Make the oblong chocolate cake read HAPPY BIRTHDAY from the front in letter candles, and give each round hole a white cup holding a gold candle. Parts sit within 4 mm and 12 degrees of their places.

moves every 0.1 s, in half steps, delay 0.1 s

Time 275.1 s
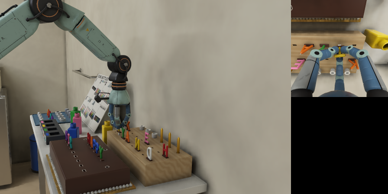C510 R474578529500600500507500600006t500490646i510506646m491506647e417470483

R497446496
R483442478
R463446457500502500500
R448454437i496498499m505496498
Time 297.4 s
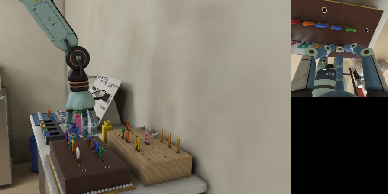C510 R452571471507600501513500401026t500479647i518511647m481510646e393444452

R545492552494394501500
R545492552496394503500
R547494555496392503500
R547496553498392502500
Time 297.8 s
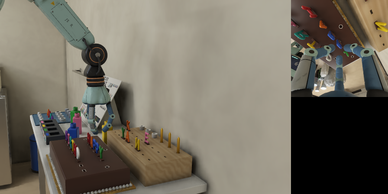C510 R462569483504600500580496440026t500479647i518511647m481510646e400448457

R545498552498392502500
R545500552498390502500
R545502552498394502500
R546502551498392502500
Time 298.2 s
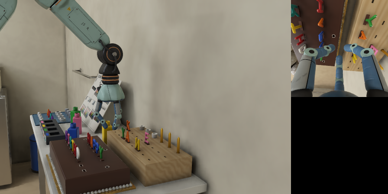C510 R472569495503600500598497518026t500479647i518511647m481510646e408453463

R540506546500392502500
R533508539500392502500
R528510532500390502500
R521512525500396502500
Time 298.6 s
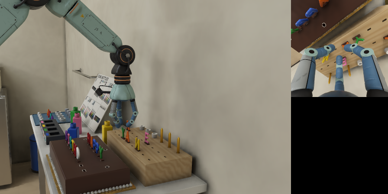C510 R481570504501600500554500584026t500479647i518511647m481510646e415460469

R512514516502424502500
R507512509502456500500
R504506503500480498500
R500502500500494500500
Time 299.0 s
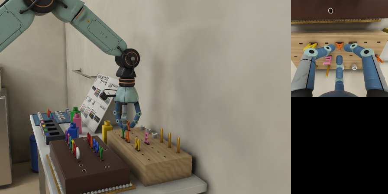C510 R483573507500600500508500600026t500479647i518511647m481510646e419465471

hold
R500500500
R500502500
R500518500
R500538500
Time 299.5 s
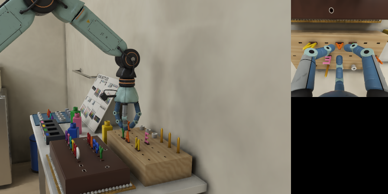C510 R483573507500600500507500600026t500479647i518511647m481510646e419465471

R500550500
R500550500t500506500i495497500m505497500
R500540500i491495500m509495500
R500522500t500506500m509495500
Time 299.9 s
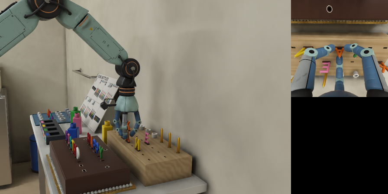C510 R483583507500600500507500600025t500480647i518510647m482510647e422469473

R500510500t500506500i495497500m505498500
Rt500502499i498499499m502499499
Rt500504497i495498496m505497496
Ri495498497
